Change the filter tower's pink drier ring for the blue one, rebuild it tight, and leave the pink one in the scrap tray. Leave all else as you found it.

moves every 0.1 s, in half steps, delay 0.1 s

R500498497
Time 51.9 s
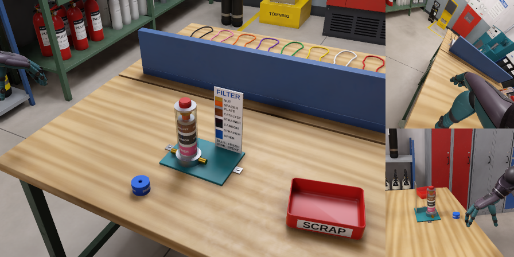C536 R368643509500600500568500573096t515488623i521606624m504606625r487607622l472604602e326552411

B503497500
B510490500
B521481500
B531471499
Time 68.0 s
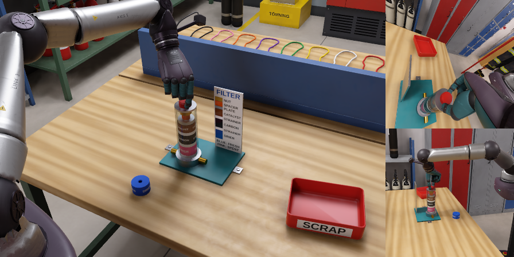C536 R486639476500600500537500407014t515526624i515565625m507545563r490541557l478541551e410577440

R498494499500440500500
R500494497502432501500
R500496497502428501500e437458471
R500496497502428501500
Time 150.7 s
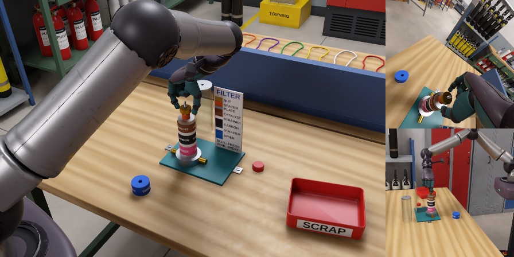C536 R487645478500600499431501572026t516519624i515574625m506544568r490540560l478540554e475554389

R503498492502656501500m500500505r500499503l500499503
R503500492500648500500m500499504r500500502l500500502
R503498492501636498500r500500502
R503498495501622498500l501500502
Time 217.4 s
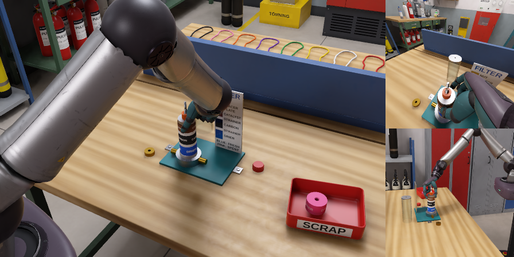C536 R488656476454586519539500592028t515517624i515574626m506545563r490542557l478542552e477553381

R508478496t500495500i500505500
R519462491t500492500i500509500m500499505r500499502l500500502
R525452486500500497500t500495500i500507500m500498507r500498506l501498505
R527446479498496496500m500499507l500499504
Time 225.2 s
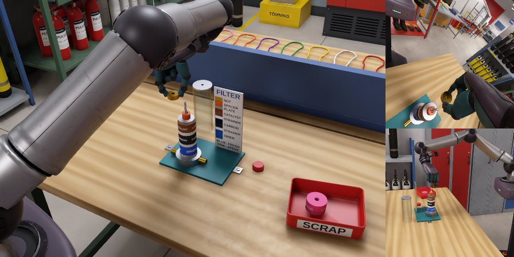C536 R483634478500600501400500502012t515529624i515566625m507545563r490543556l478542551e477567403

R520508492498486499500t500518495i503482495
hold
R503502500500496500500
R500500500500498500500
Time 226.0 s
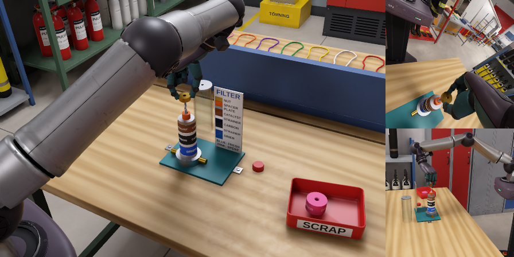C536 R487635477500600500400500493012t514529624i515566625m507545563r490543556l478542551e477570405

hold
hold
R496498499
hold
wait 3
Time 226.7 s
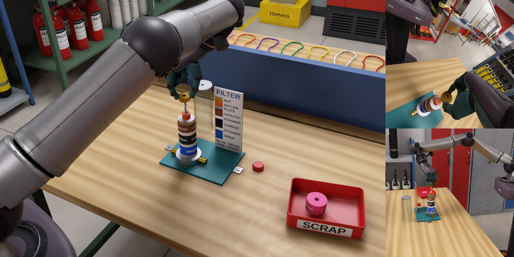C536 R486635477500600500400500493011t515529624i515566625m507545563r490543556l478542551e477570404

R498504499
R498508499
R498512499
R498514499
R497514500
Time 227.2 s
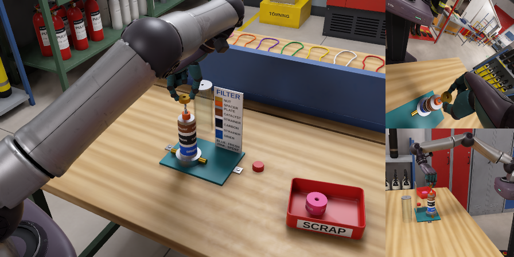C536 R486637477500600500400500493011t515529624i515566625m507545563r490543556l478542551e478570404

R497514500
R497514500
R498514499
R498514499
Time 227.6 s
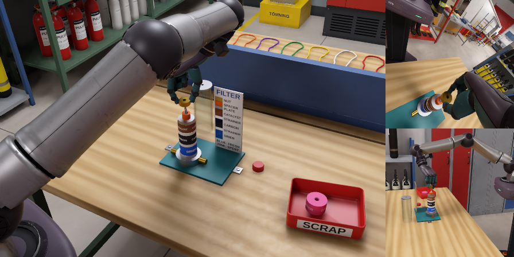C536 R486639477500600500400500493011t515529624i515566625m507545563r490543556l478542551e478571405

R498514499
R498514499
R498514499
R498514499
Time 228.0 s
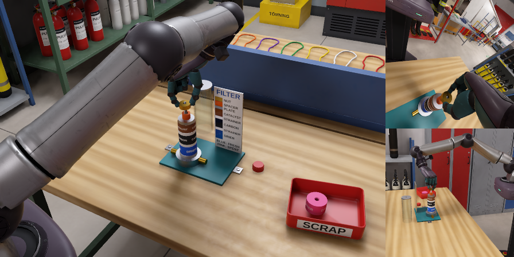C536 R486641477500600500400500493011t515529624i515566625m507545563r490543556l478542551e478572405

R498514499
R498514499
R498512499
hold
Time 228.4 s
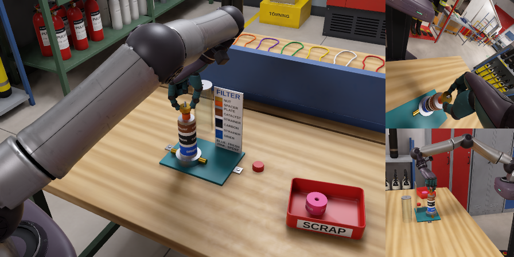C536 R487644477500600500400500493012t515529624i515566625m507545563r490543556l478542551e479573405

R497504500
hold
hold
R498502499500548500500
R500502500500596500500
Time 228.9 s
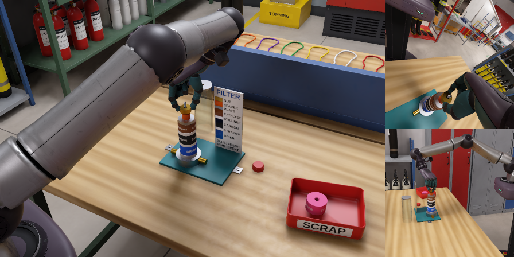C536 R487644477500600500400500497012t515529624i515566625m507545563r490543556l478542551e479572404

R501502498500638500500
R500502497502656501500
R501502496502664501500
R499502494503666500500
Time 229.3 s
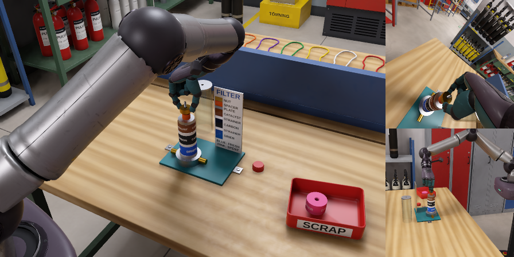C536 R487644477500600499425501566012t515528624i516565625m507545563r490543556l478542551e478557388

R499502494500666500500
R499502494501662498500
R499502494501642498500t505520494i502484495
R499502494504618498500
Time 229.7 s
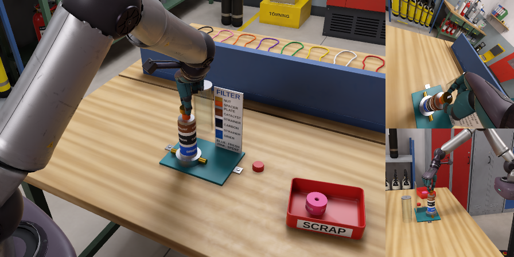C536 R487644477500600498500502600012t513528624i515565625m507545563r490543556l478542551e461540386

R499502494503600500500
R498502496503590500500e359472572
R497502498501586498500e353488581
R497502498501582498500
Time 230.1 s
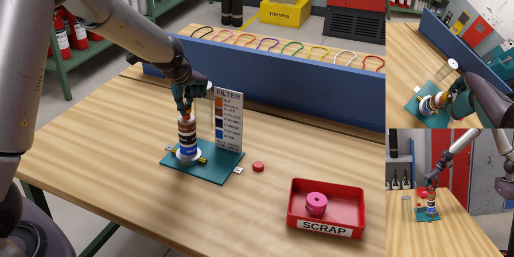C536 R487644476499600500549500587011t515529624i515566625m507545563r490543556l478542551e440534396

R497502498498580499500e349518583
R496502499498582499500e354532583
R496502499498594499500
R496502499500606497500e347572593
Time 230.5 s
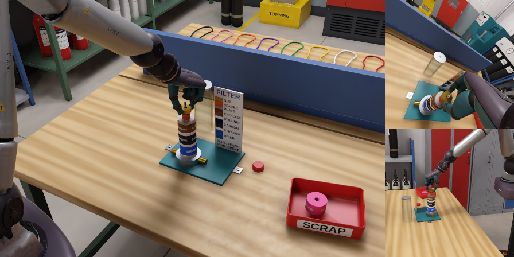C536 R487645476498600500582501558011t516530624i515566625m507545563r490543556l478542551e418537408

R496500499500620497500
R496500499498636496500
R496500502498650496500t501517495i503481494
R495500504498658496500
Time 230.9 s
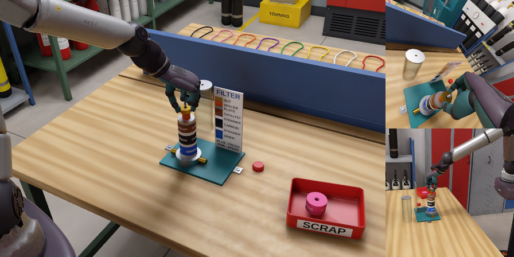C536 R486644476499600501600501494012t516529624i515566625m507545563r490543556l478542551e399553423

R495500504498662499500
R495502504498664499500
R493502503497646500500
R494502501497602500500t503519494i503483494
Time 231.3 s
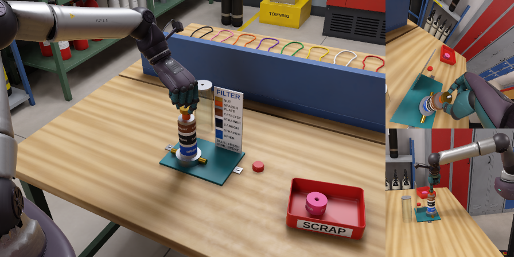C536 R486644476501600501561501421012t514529624i515566625m507545563r490543556l478542551e405571437

hold
hold
hold
hold
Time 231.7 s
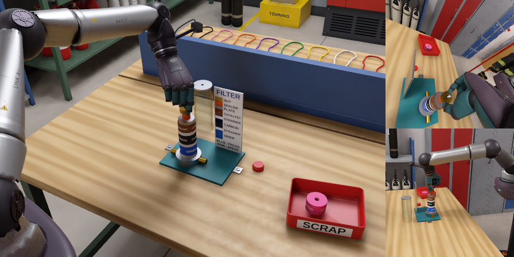C536 R486644476501600500541500409012t515529624i515566625m507545563r490543556l478542551e411575439

hold
Rt501511497i501489497
R498500499500490500500t500502500i500498500
R501502498500450500500t500498500i500502500
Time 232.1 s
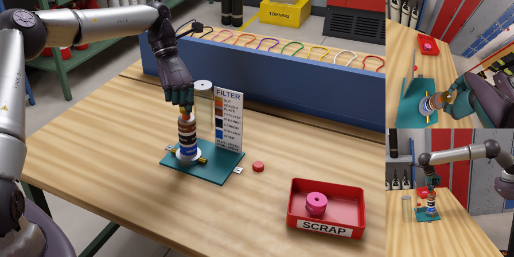C536 R486644476500600500541500409013t515528624i515567625m507545563r490543556l478542551e411575439

R501502498500402500500t500496500i500503500
R502502497500364500500t500493500i501506500m500500502r500499501l500499501
R502498497500346500500t499493500i500507500m500499506r500499502l500500503
R502498497498338499500i500505500m500498507r500498506l500499503
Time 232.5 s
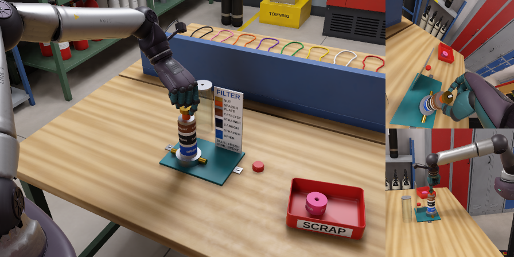C536 R486645476499600501584501447022t515522624i515573625m507544566r490543557l478541552e400564432

R502500497500338497500t500498500i500501500m500499507r500499504l501498506
R501500498500348497500i500499500m500500505r500498506
R500500497501362498500r500499505l500500503
R500498500502376497500m500501502r500499503l500500502
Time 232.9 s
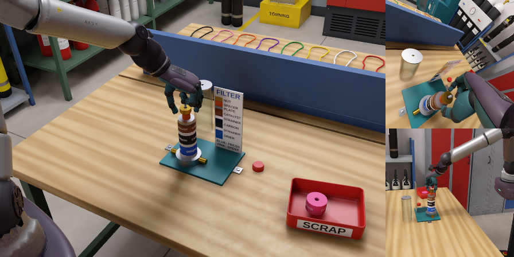C536 R487646476498600499597502525024t515520624i515574625m507543573r490540564l478539558e405546418

R499496502504392498500r500500502e641424406
R500494503504404498500e643444410
R500492503504412498500l501500501
R503492502504416498500e649480409
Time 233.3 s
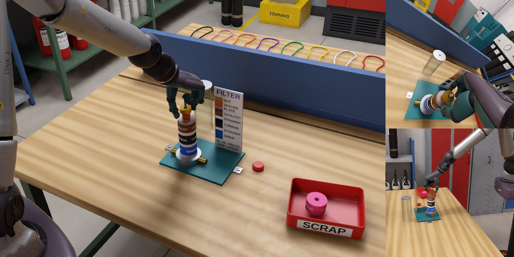C536 R486646476499600498570502572024t515520624i515574625m507544574r490540566l478539559e427536404

R503492502503416500500e649496409
R503492502503416500500e641510418
R502492504503414500500e633522425
R502492504504406501500e634536430
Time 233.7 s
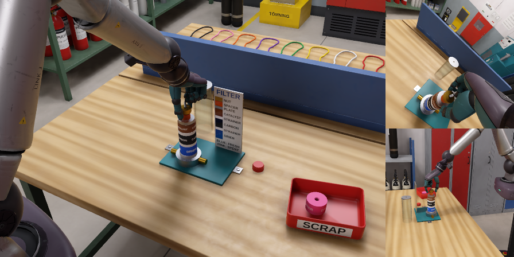C536 R486646476500600498532502595024t515520624i515574625m507544574r490540566l479539560e448536392

R501494506503384502500
R502492504503362502500
R502494504503346502500
R504494501503338502500
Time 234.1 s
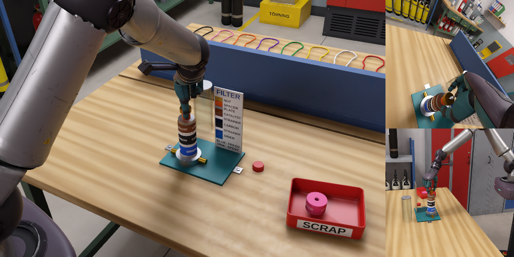C536 R486645477501600498466502594024t515520624i515574625m507544574r490540566l479539560e469546385

R503496500503336502500
R502498497500336503500
R501500496499336502500
R501502496497354500500t500509500i500491500
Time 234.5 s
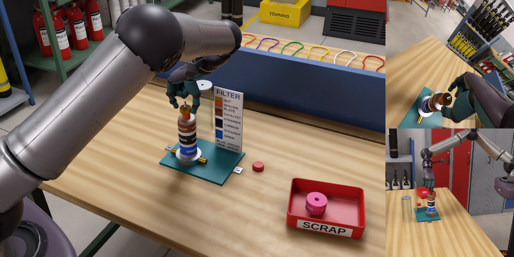C536 R486645477501600501406501534024t515520624i515574625m507544574r490540566l479539560e480564395

R501502496496400502500t500511500i500489500
R500500497496448502500t500511500i500489500
R498500496497482500500t500500499i500500499
R498500496500516500500t500506498i501494498m500500499r500500499l500500499
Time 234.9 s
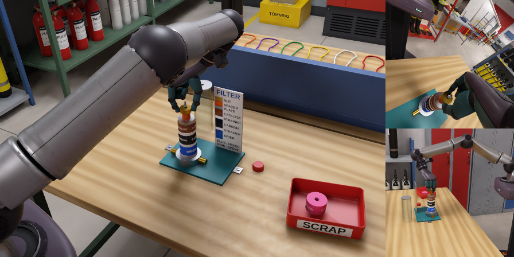C536 R486645477500600500400500493014t515526625i515566626m507544574r490540566l479539560e479573405

R500500497500564500500t501513496i503487496m500500497r500500497l500500497
R501498498500610500500t502518495i503483495
R501498498500642500500t503518495i502485495m500500497r500500497l501500497
R500498497500658500500t504519495i502483495m500500497r500500497l501501498e469382398
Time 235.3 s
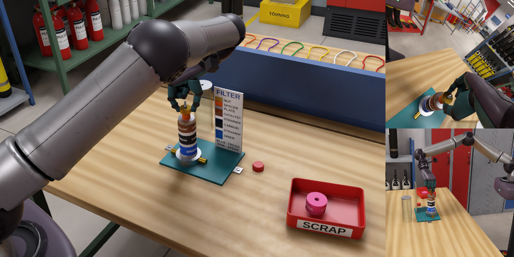C536 R486645477501600500406501535013t513527624i516564625m507544571r490540563l479539557e480565395

R501498496502664501500m500500497l501501498
R501498496502666501500i502484495m500500497r500500497l500500498
R500500493502668501500t505521494m500500497l500500498
R500500493503658500500t506521494i502485495m500500497r500501497l500500498
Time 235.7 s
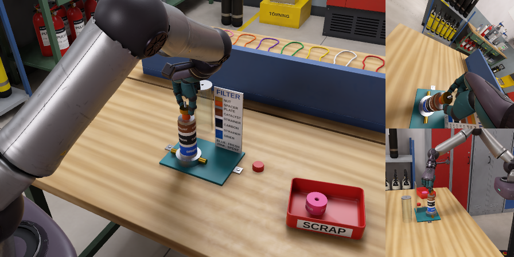C536 R487645477500600499466501594013t513526624i515563625m507544567r490540560l479540554e470547385

R497500493503636500500
R497498493503614500500m500500497r500501498l500501498
R496498495501598498500e358460567
R497498498501588498500t507518495i503483494m500501498r499501499
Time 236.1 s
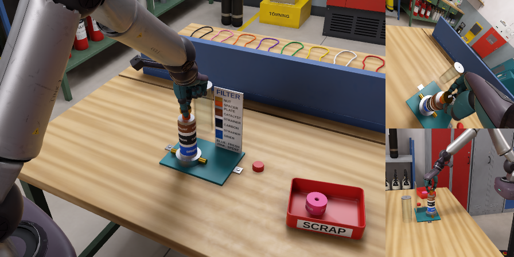C536 R487646476499600499531501595012t513528624i515565625m507544564r490541557l478541552e450536391

R496498499501584498500e349492580
R496498499501582498500
R496498499501582498500r500502499l500501499e347520583
R494498501501586498500e350536583
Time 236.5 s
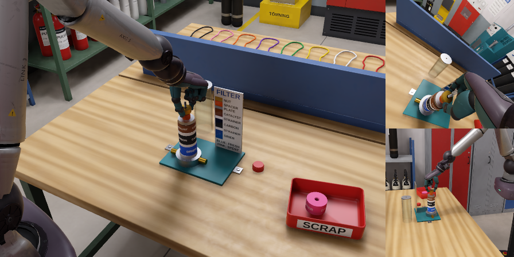C536 R487646476499600499569501573012t515528624i515565625m507545563r490542556l478541551e427536404

R494498501500598497500
R494498501500608497500
R496496502500624497500e356604597
R495496504501640496500
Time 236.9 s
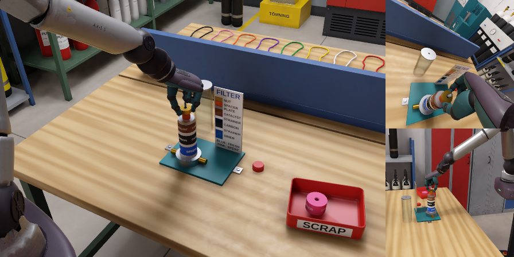C536 R487646475498600500596502527012t516528624i516565625m507545563r490543556l478542550e405546418

R495496504501654496500
R495496504499662494500
R497498505500664497500
R497498505500664497500
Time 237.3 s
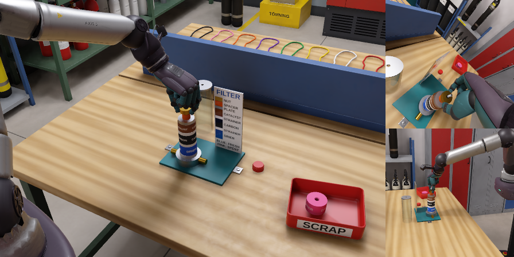C536 R486646476499600501585501447013t516528624i516565625m507545563r490543556l478542550e398566432

R497498505498634499500
R498498503497588500500
hold
hold
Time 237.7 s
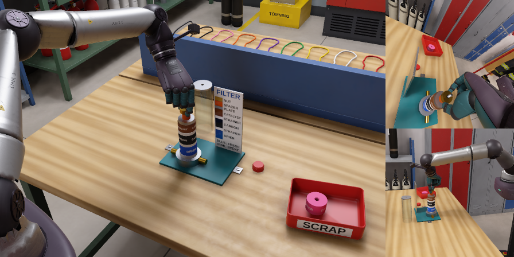C536 R486646476500600500542500409012t516528624i516565625m507545563r490543556l478542550e409576439

R502498501500506500500
hold
R503498500t502516495i502483495
Rt501508498i501492498
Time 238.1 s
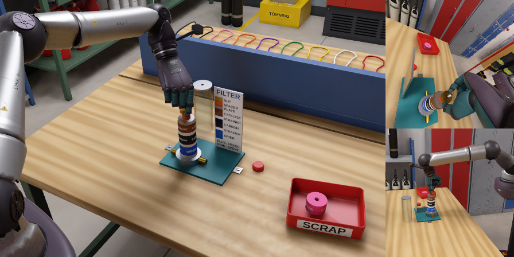C536 R486646476500600500540500408012t516528624i515565625m507545563r490543556l478542550e410577440

R503498500501498498500t500499500i501500500
R503498500501466498500t501498500i501502500
R503498500500420500500t501496500i500504500
R503498500500378500500t501493500i500506500m500499503r500498502l500499502
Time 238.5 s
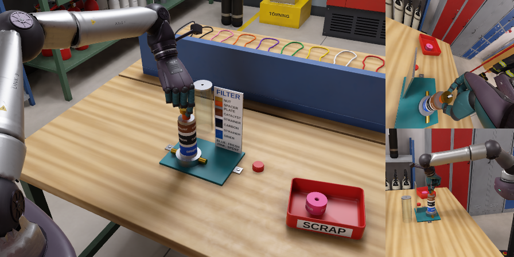C536 R486645476500600501552500415017t516525624i516569625m507545563r490543556l478542550e407574438

R501498498500352500500t500494500i500507500m500498507r500499503l500499503
R500500497498340499500t499496500i500504500m500498507r500498506l501498506
R500500497498336499500m499500506r500499504l501499503
R500502497500344497500m499500505l501498503
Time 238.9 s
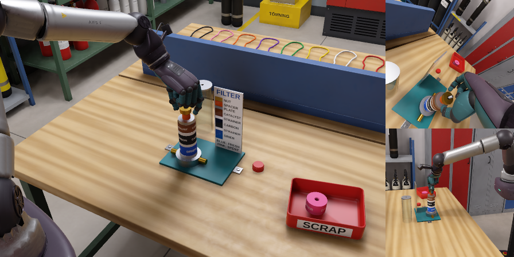C536 R487645476499600500598501478025t516519624i516574625m507543570r490541561l478540556e398558427

R498502499501356498500r500500502l501499503
R498502499501370498500m500500502l500499504
R497498500502386497500r500500502l500500502
R499494502504400498500r500500502l500500501e647434405
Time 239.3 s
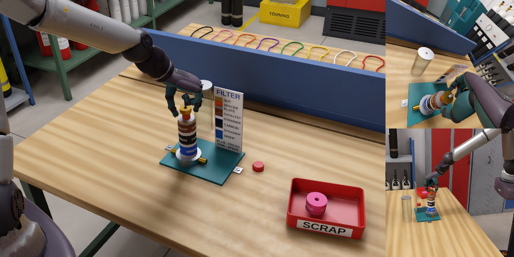C536 R487647476499600498587502549025t515519624i516574625m506543574r490541563l478539559e414541413

R499492504504410498500r500500502
R500492503503416500500e651472410
R500494503503416500500r500499501e652488408
R500494503503416500500
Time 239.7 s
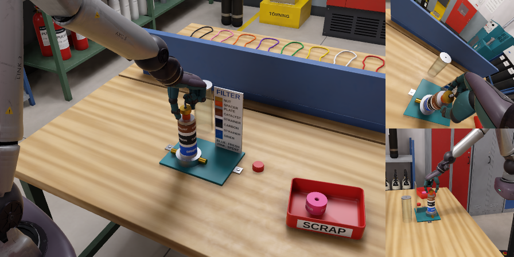C536 R487646476500600498556502583025t515519624i516574625m506543574r490541565l479539559e436535399

R502492504503414500500e639516419
R502492504503412502500e631530428
R501492506503392502500
R499494504503370502500
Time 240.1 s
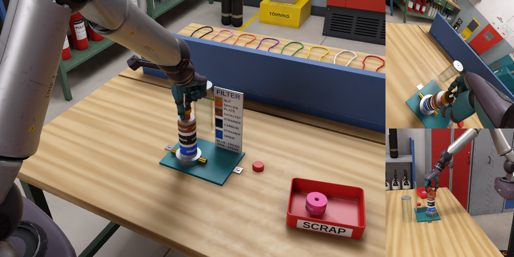C536 R486646476501600498512502599025t515519624i516574625m506543574r490540566l479539559e456538388

R499494504503350502500
R502494501502342504500
R500496500502338504500
R501498498500336503500
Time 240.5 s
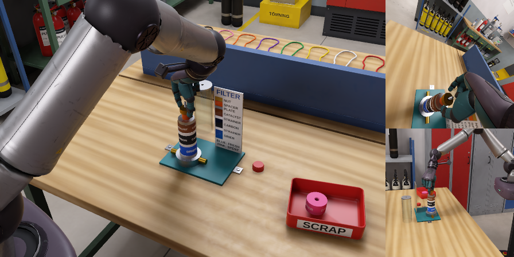C536 R486645477501600499436501577025t515519624i516574625m506543574r490540566l479539559e475554387

R500500497500336503500
R500500497498340503500t500504500i500497500
R498500496498382503500t500511500i500489500
R498500496496430502500t500511500
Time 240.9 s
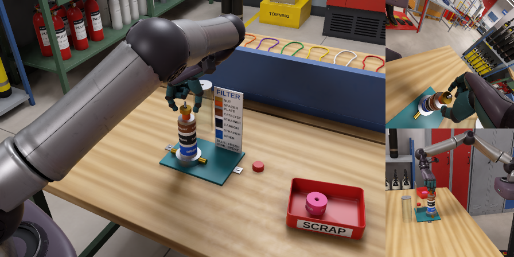C536 R486645478501600501400501505019t515523624i516571625m506543574r490540566l479539559e480571402

R498500496497472500500t500510500i500489500
R497500498497498500500t500501499i500499499
R498500499500544500500t500508497i501492497m500500498r500501498l500501499
R498500499500592500500t501516495i502485495m500500497r500500497l501500497
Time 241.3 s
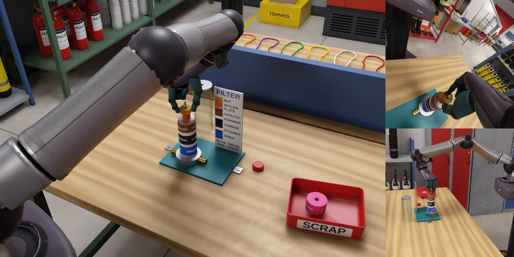C536 R486646477500600500400500497013t515526624i515565625m506543573r490540565l478539559e480573404

R501498498500632500500t502519495i503484495m500500497r500500497l501501497e499402400
R500498497500652500500t503519495i503483495m500500497r500500497
R500498497502662501500m500500497r500500497l501500498
R501498496502664501500m500500497r500500497l500500498
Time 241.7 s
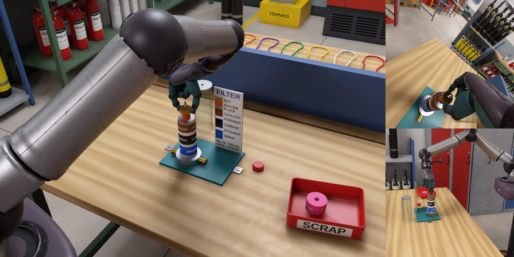C536 R487646477501600499424501565012t514527624i517564625m506544569r490540561l479540556e478558389

R499500494502666501500t504520494m500500497r500500497l500500498
R499500494501662498500
R499500494501644498500t506520494m500500497r500501497l500501498
R499498494504620498500
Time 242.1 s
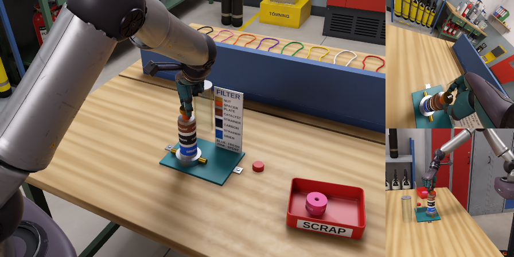C536 R487646477500600498498502600012t512528624i517564625m506544566r490540558l479540553e462541386

R498498496504602498500
R497500498503590500500t507519494i501483494m500501498r499501499l500501499e358470571
R496500499501586498500e352486579
R496500499501582498500
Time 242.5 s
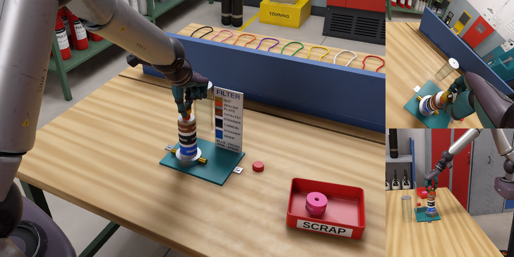C536 R487646476499600500548501587012t515528624i515565625m506544563r490542557l478541552e441535396

R496498499501580498500t505518495m500501499r500502499e346516585
R496498499498582499500e349530583
R496498499498592499500
R496498502498604499500e343572593
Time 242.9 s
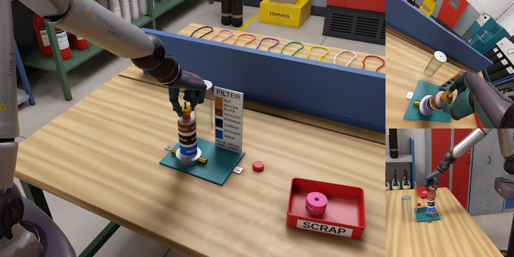C536 R487646476498600500581501558012t517529624i515566625m506545562r490543556l478542551e419538409

R496498502498618496500t502517495
R496498502498634496500
R495496504498648496500
R495496504498658496500
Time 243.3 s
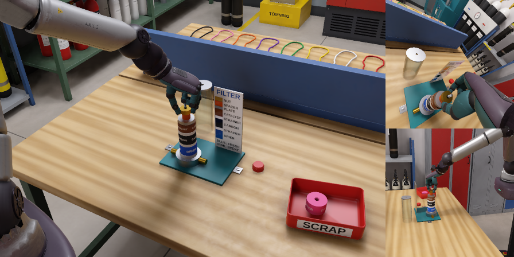C536 R487646475498600500600502495013t517528624i515565625m506545562r490543556l478542551e399553424

R495498504498662496500t501519494
R495498504498664496500
R495498504497650498500
R496498502497606500500
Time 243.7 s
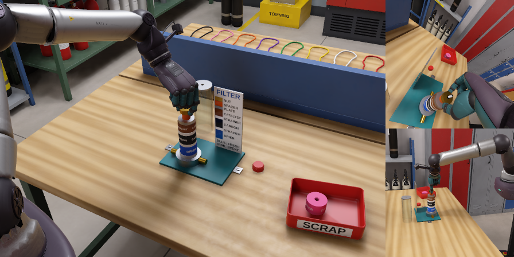C536 R486646476500600501562501422012t514528624i515565625m506545562r490543556l478542551e404573437

R497498500497558500500
hold
hold
hold
